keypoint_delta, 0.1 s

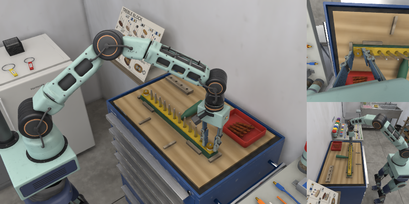R 166 832 775, 0 100 1, -79 0 62, 34. Base. Camera 905, -4 63 78, 100 6 0

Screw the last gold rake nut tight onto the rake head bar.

R500492500506501495495501504 B500500500
